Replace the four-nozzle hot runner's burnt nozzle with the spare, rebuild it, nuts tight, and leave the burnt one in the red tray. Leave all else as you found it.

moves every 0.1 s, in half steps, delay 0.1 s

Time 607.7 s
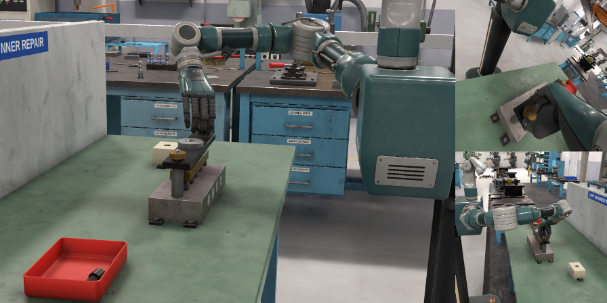C514 R489578620500600500514500401023t515529624i521568625m504567625r488562622l473564609e563531664

R500498496498620499500t502514496i499490497m500494498
R500498496500614500500t502515496
R502498494500606500500t502514497
R502498494500600500500t502516495i499489497m501494498
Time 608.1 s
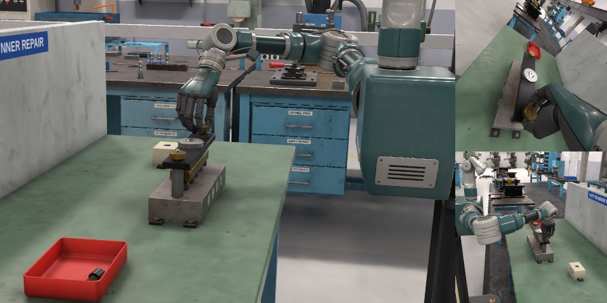C514 R489578620500600500438500421023t515529624i521568625m503567625r488562622l473563609e579539668

R499498494498598499500t502519494m501493498e532504501
R499500494499596497500t503520494i499488497
R500498496501598498500e489494498
R500500496501600498500
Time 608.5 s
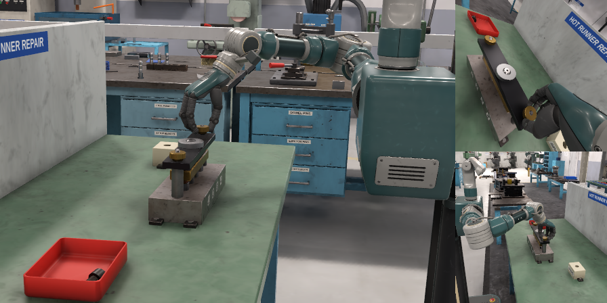C514 R489578620500600499403500477023t515528624i521567625m504566625r488562622l473563609e582538668

R500500496501604498500
R499500497500608496500
R499502497500614496500
R498502499502618497500
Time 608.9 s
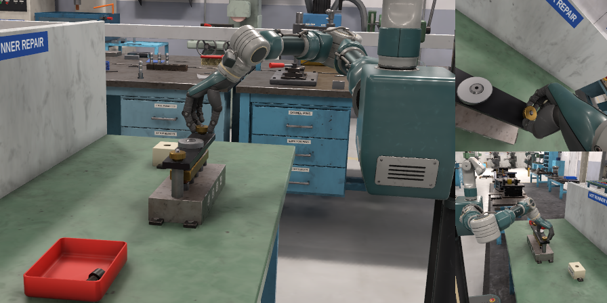C514 R488578619500600498412501547023t515529624i521567625m504567625r488562622l473563609e569530665

R498502499503622495500e390428445
R500502500503622495500
R500500500503624495500e405454440
R502502501500622496500e421456438
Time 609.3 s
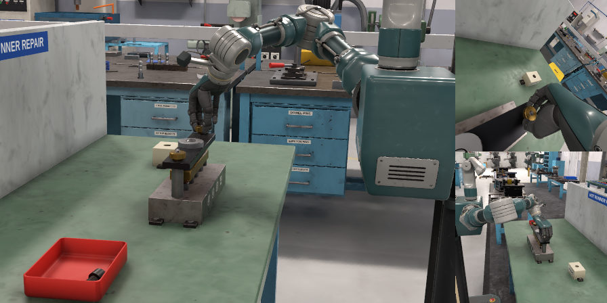C514 R488578619499600499474501597023t515529624i521567625m504566625r488562622l473563609e549518654

R502502501500622496500e436450436
R502500501500622496500e449460442
R502500501500604496500t502511497i499494498m500496499
R502500501499564497500t500501500i500499500m500499500e481492478
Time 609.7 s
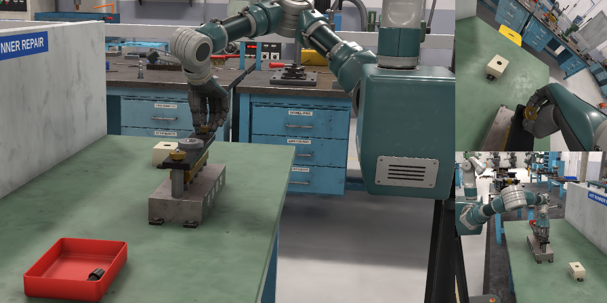C514 R488578620499600499553501585023t514528624i521567625m504567625r488562622l473563609e538511643

R503500499499526497500t500499500i500501500m500501500r500501500l500501500
Rt501499500i500502500m500502500r500502500l500502500
R502500497500480500500t501499500i500503500m500502500r500503500l500503500e505488496
R502500497500436500500t501498500i500503500m500503500r500503500l500503500
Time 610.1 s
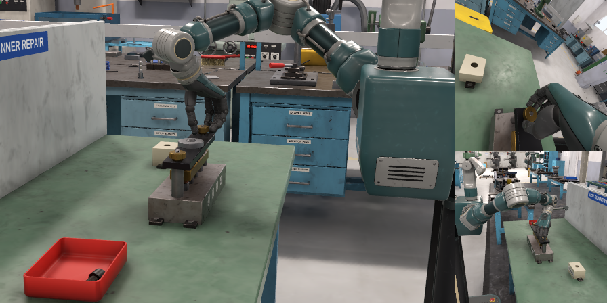C514 R488578620500600499568500574028t514525624i521569625m503568625r488563622l473564609e538509642

R503498495500398500500t501494500i500505500m500505500r500509500l500509500e540488523
R504498493499382502500i500503500m501504500r500510500l500510500
R503498495499378502500t501497500
R503498495499378502500
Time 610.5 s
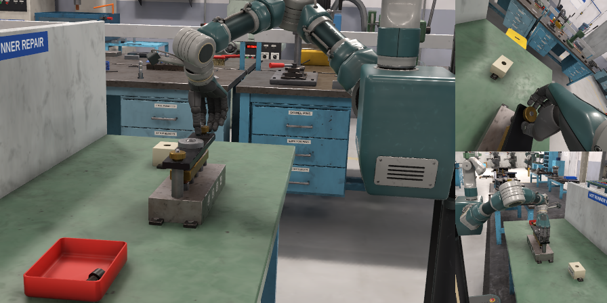C514 R488578620500600499506501600038t515520624i521573625m504573625r488573622l473574610e548509649

R502498494501378503500e588566574
R503500495501380503500e596594577
R504500498501382503500
R504498498499384502500
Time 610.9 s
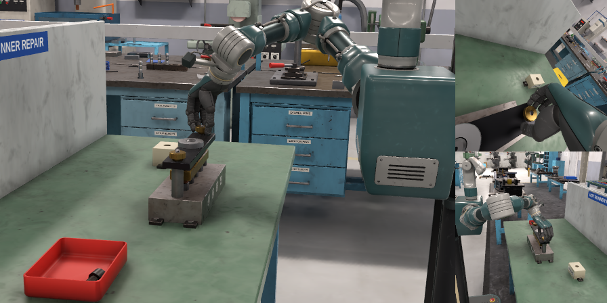C514 R488578619500600499430501571038t515520624i521573625m504573625r488574622l473576610e566524663

R502496497499386502500
R502498497498392503500
R503500499498398503500
R502500501498402503500e536532506
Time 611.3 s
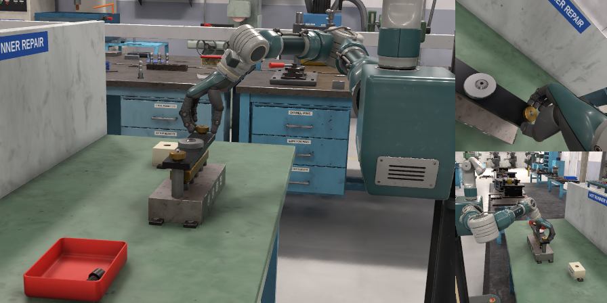C514 R489578619500600500400500503038t515520624i521573625m504573625r488574622l473576610e581538668

R502498501499404502500
R500498500499404502500
R502500501499402502500
R502500501499398502500
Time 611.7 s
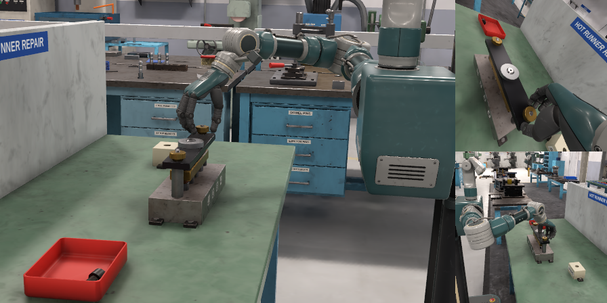C514 R489578619501600499420500440038t515520624i521573625m504573625r488574622l473576610e580539668

R502498501501392503500
R501498498501384503500
R501500498501380503500e406472476
R501500498499378502500
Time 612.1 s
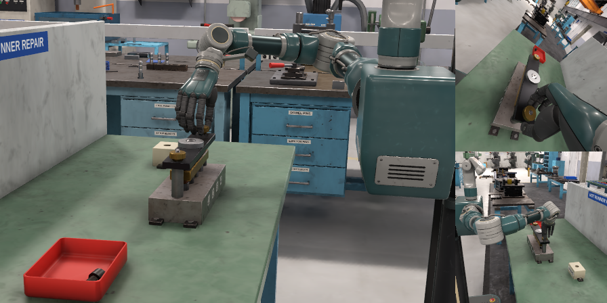C514 R489578620500600499484499401038t515520624i521573625m504573625r488574622l473576610e565535665

R500498500502378501500
R501500498502378501500e400482456
R501500498502378501500
R501500498502378501500t500504500i500498500m500497500r500497500l500499500e423484454
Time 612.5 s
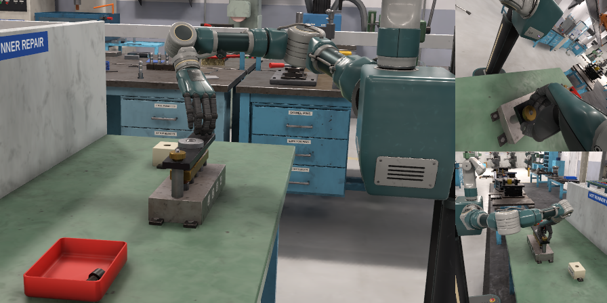C514 R489578620500600499562499422038t515520624i521573625m504573625r488574622l473576610e546531657

R500500500502378501500t500506500i500492500m500491500r500491500l500493500e437462451
R500500500503386502500t500506500i500490500m500495500r500494500l500490500e455434448
R503496499502426501500t500505500i500495500m500494500r500494500l500496500e477444462
R503498499502468501500t500504500i500501500m500500499r500496500l500496500
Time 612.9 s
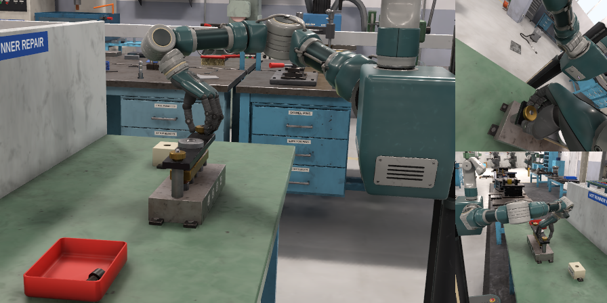C514 R488578620500600499599500490027t515526625i521568626m504567626r488567622l473568610e537522648

Rt500504499i499496499m500498499r500494500l500495500
Rt501512497i499492498m500497499
Rt502514496i499490498m500495499
Rt502516495i500489497
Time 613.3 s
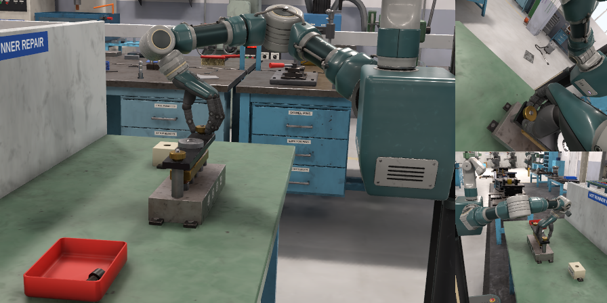C514 R488578620500600499600500496024t515527624i521567626m504566625r488561622l473563610e537521648

Rt502513496i500491497
hold
R503498499502508501500t502515496i499490497
R503498499500546500500t502517495i499489497m500495498
R503498499501590498500t503519494i499488497m500494498e529510525
R503498499501616498500t503516495i500490497m500495498
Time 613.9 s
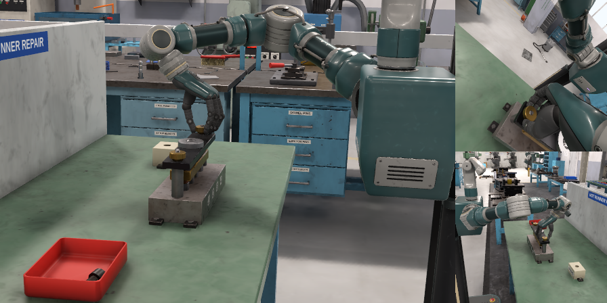C514 R488579620500600499597500477023t514528624i521567625m504566625r488561622l473563610e539523650

R504498498501620498500t504518495i500488497
R504498498500620500500m501494498e579538555
R504498498500620500500
R504498498500622500500i499487496
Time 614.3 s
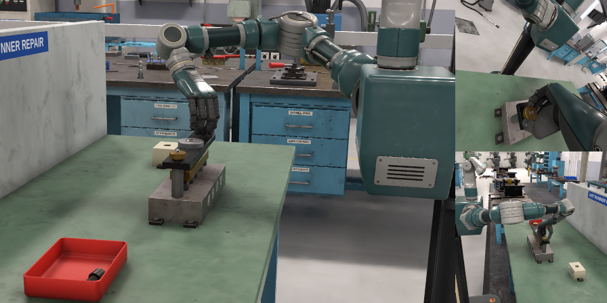C514 R489579620500600500549500413023t514528624i522567625m504566625r488561622l473563610e554528660

R504496498500622500500
R503498495500620500500
R503498495500618500500
R502496494500612500500
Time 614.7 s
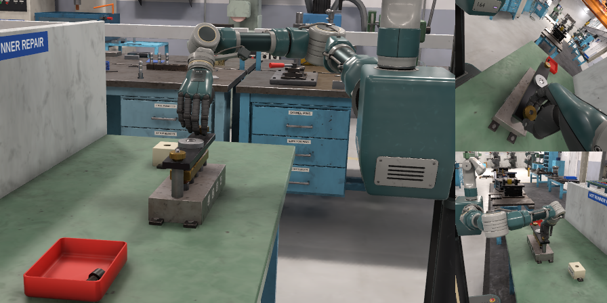C514 R489579620501600500469500405023t515528624i521567625m504566625r488561622l473563610e573535667

R502496494499606502500
R502498494500600500500
R502498494500598500500
R502498494501596498500
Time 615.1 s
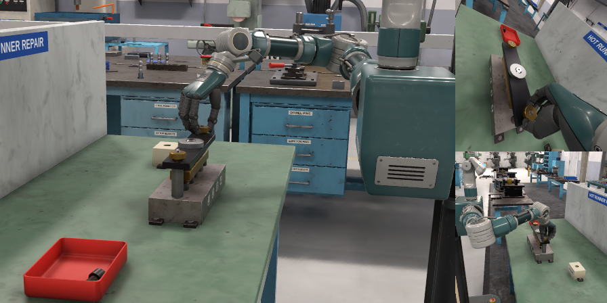C514 R489579620501600499414500449023t515528624i521567625m504566625r488561622l473563610e583539668

R502498494503598499500
R499498494503600499500e469478497
R500498496503604499500
R500500496501608498500
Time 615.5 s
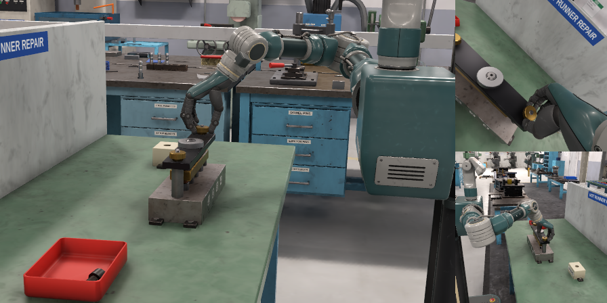C514 R489579620500600499401500515023t515528624i521567625m504566625r488561622l473563610e577535667

R499500497502614497500
R499500497502618497500
R498500499502622497500e390432445
R498500499502622497500
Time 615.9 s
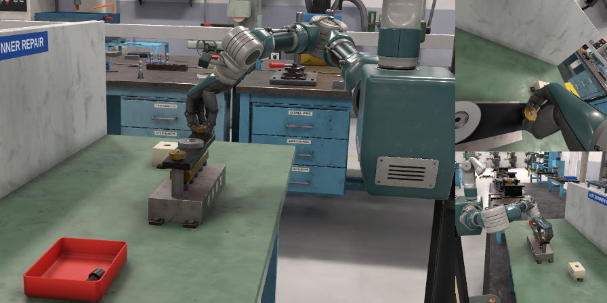C514 R488579620500600498441501581023t515528624i521566625m504566625r488561622l473563610e557523660

R500500500503622495500t504519494i499488497e407452437
R500500500502620497500e423458438
R502500501502620497500e441450437
R502500501502622497500i499489497m500496498e450466447
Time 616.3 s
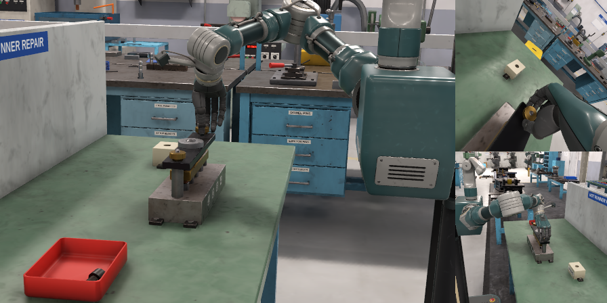C514 R488579620499600499520501598023t514527624i521566625m504565625r488561622l473563610e542513647

R502498501501596498500t502509498i500495499m500498500
R502498501501554498500t499500500i501500500m500501500e484492480
Rt500499500i500501500r500501500l500501500
R501498498t501499500i500502500m500502500r500502500l500502500
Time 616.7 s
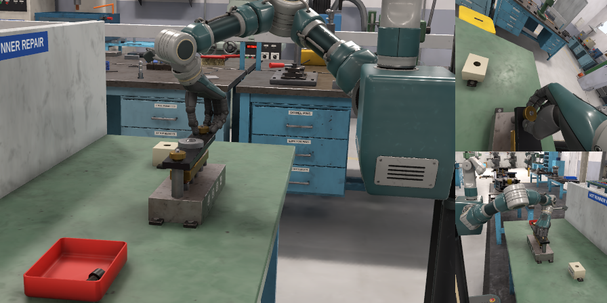C514 R488579620500600500568500573026t513525624i522566625m504566625r488561622l473563610e538510642

R499500497500472500500t502499500i500503500m500502500r500503500l500503500e508486498
R500500496500426500500t502498500i500504500m500504500r500504500l500504500
R504498493499392502500t501495500i500505500m500506500r500510500l500510500
R504498493499380502500t501495500m500506500r500510500l500510500
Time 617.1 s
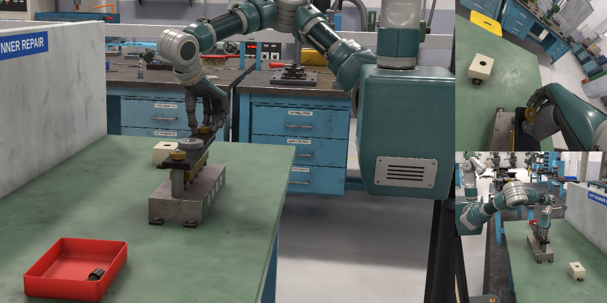C514 R488579620500600499542500591031t515523624i522570625m504570625r488565622l473567610e542508645

R502498497499378502500t500497500m500503500
R503498495499378502500i499501500
R504500493499380502500t500501500e591568574
R504500493501380503500t500501500e598590573
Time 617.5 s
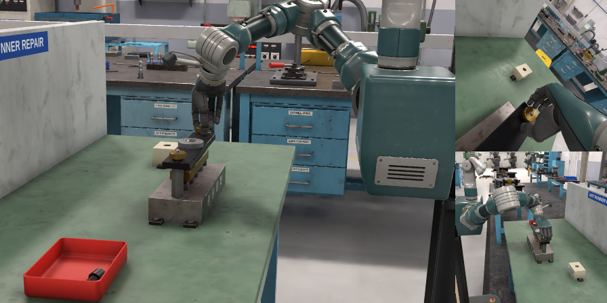C514 R488579620501600499461502592040t515519624i521575626m504574625r488574622l473576610e558516657

R502500494501380503500e603596562
R502498494501382503500i501493499
R503496495498386503500
R503496492498392503500i501495499m502498500
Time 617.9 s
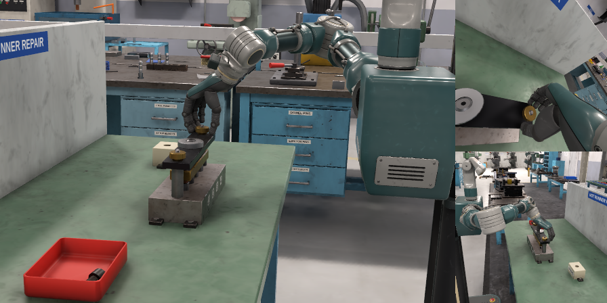C514 R489579621501600500407501536040t515520624i521575626m502575625r488574622l473576610e577534667

R500496488498396503500
R500496481498398503500i500493499m503500500e530526505
R502496478496398502500i500491499e511512502
R501498498497402501500i500500501m501501500
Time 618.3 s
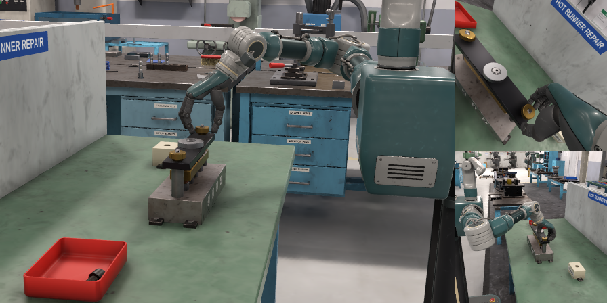C514 R489579619500600501406500466036t515520624i521571625m504573625r488574622l473576610e582539668

R502502508497402501500i500503501
R501500506499398502500
R502500501499390502500
R501498498500382500500e412472482
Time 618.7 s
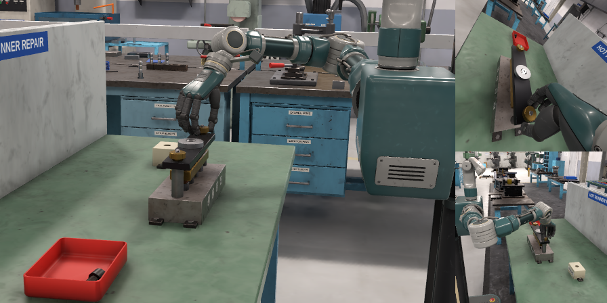C514 R489579620500600500449500414038t515520624i521573626m504573625r488574622l473576610e574537667

R501500498500378500500
R501498498501378503500e395474467
R501500498501378503500
R501500498501378503500e405482456
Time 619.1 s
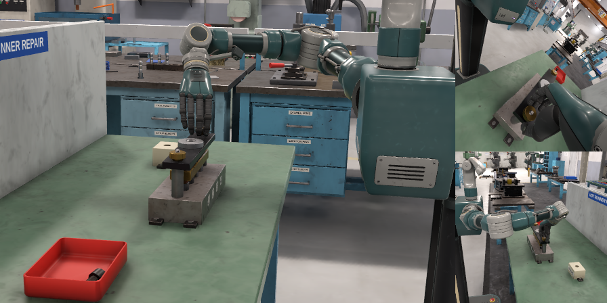C514 R489579620500600499529499404038t515520624i521573626m504573625r488574622l473576610e554532662

R500502500502378501500
R500500500502378501500t500504500i500495500m500496500r500495500l500498500e423484454
R501500498503378502500t500509500i500494500m500491500r500494500l500492500e438456449
R501498498503392502500t500507500i500494500m500495500r500494500l500490500e457436449
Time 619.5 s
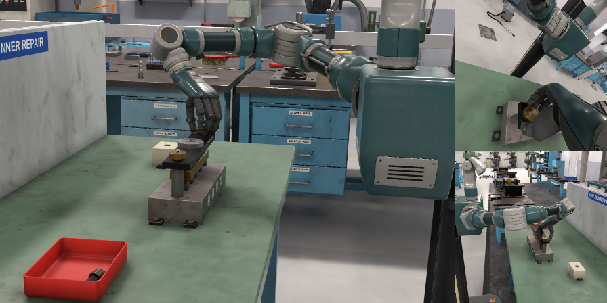C514 R489579620500600498590499457033t515522624i521570626m504571625r488571622l472574610e539528653

R502498501504434500500i500494500m500495500r500494500l500496500
R502500501t500504499i500497499m500499499r500494500l500495500e491480485
R502500501t499512497i499494498m500497499
Rt500515496i499494498m500497499
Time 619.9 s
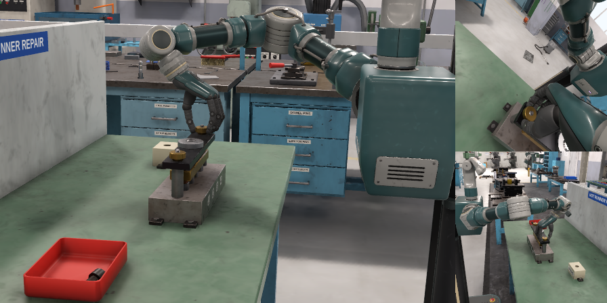C514 R489579620500600499600500495025t516526625i521566626m504567625r488564622l472566610e537521648

Rt500515496i500493498m500495499r500498500
Ri500492498l500499500
Rt500515496m500494498
R502498497500530500500t501520494i499489497m500493498
R504500498500570500500t501521493e522508518
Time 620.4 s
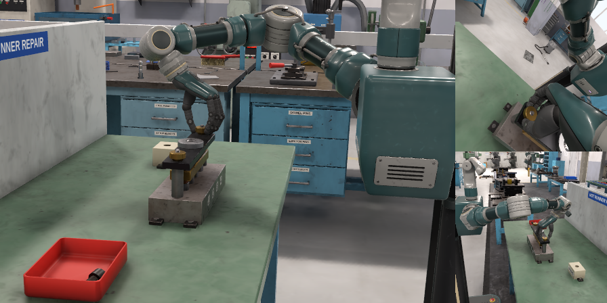C514 R488579621500600499600500494023t516528624i521566625m504566625r488561622l472563610e537522648

R504500498500602500500t501521493i499488497m500492497r500499500l500499500
R505498496501610498500t501522493
R503498495498612499500t502523492i500487496m501491497
R502498494500610500500t502521493i500488496e574542551
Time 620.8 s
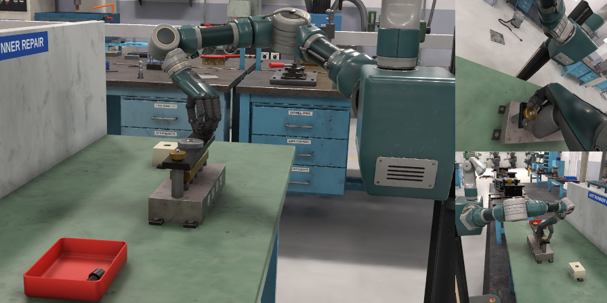C514 R489579621500600500574500433022t515529624i521566625m503567625r488560622l472562610e547525656

R502498494500610500500
R500498496501610498500
R500498496498610499500
R500498496500612500500e596522527
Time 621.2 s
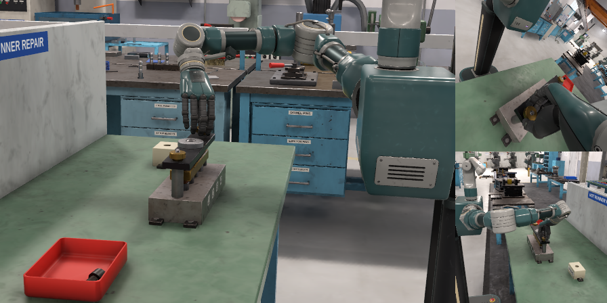C514 R489579620501600500508500400022t515529624i522565625m504567625r488560622l472562610e564532665

R500498496500612500500t502525491i498486496m500490497
R499498494500610500500t501520493i498488497m500491497
R499498494498606499500t501523492i499487496
R498498496498600499500t502526490i499485495m500490496
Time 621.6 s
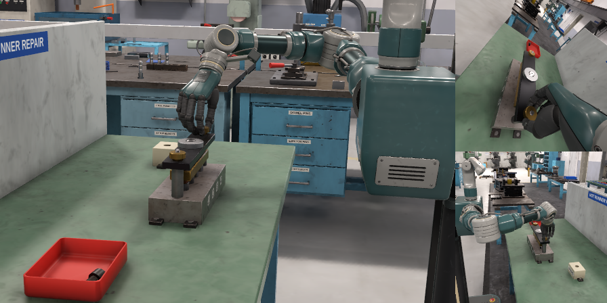C514 R489579620500600500437500423022t515529624i521565626m504566625r488560622l472562610e580537668

R498498496498598499500t502530489i499484495m501489496
R499498497501596498500
R499498497501598498500t503530488e487498499
R499500497502600497500m500489496
